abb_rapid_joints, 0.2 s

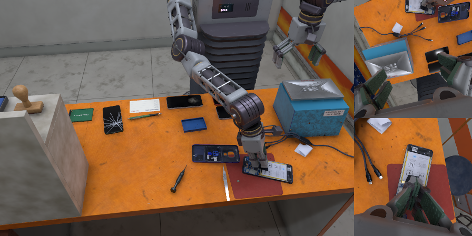R joints 64 2 -33 41 44 -83 -45, 791 -63 31, 16 31 -94, 90 -43 2, 0. L joints 107 29 -91 88 -75 97 -120, 580 75 270, 0 0 -100, 0 -100 0, 112. Torso joints 236. Camera 1297 -386 779, -71 7 -71, 11 99 -1
T_ROB_R: MoveAbsJ [63.6,1.8,-32.6,40.5,43.7,-83.4,-45.5], vmax, fine, tool0;
T_ROB_R: g_MoveTo 0.0;
T_ROB_L: MoveAbsJ [107.0,29.2,-91.5,88.2,-75.5,97.2,-120.2], vmax, fine, tool0;
T_ROB_L: g_MoveTo 112.0;
Set_torso [236.0];

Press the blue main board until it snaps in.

T_ROB_R: MoveAbsJ [63.3,1.4,-32.6,38.6,43.7,-81.8,-46.4], vmax, fine, tool0;
T_ROB_R: g_MoveTo 0.2;
T_ROB_L: MoveAbsJ [107.0,29.0,-91.5,87.7,-75.5,97.2,-120.5], vmax, fine, tool0;
